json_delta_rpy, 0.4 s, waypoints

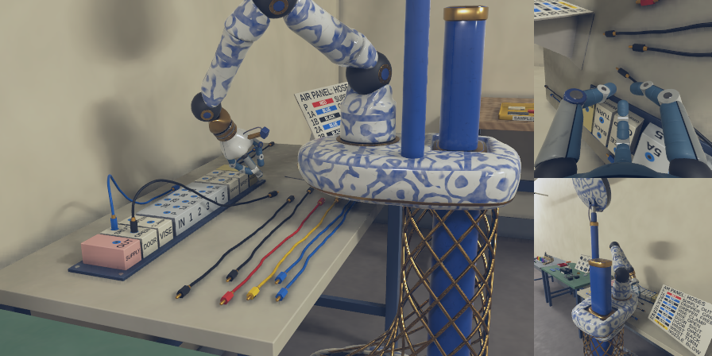R 358 15 100, -30 -58 -76, 38 66 -65, 24, tips 0 -20 146, 18 10 147, -17 10 147. Base. Camera -128 1542 530, 27 -92 -27, -96 -28 -3

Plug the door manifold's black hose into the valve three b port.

{"arm": {"position": {"x": -5.9, "y": -18.7, "z": -41.5}, "rotation": {"roll": -4.1, "pitch": 3.1, "yaw": 5.1}, "grip": 0.18, "thumb": {"thumb_x": 0.0, "thumb_y": 0.2, "thumb_z": 0.2}, "index": {"index_x": 0.7, "index_y": 0.6, "index_z": 0.4}, "middle": {"middle_x": 0.0, "middle_y": -0.1, "middle_z": 0.0}}, "base": {"forward": 0.0, "left": -0.1, "turn_left": 0.0}}
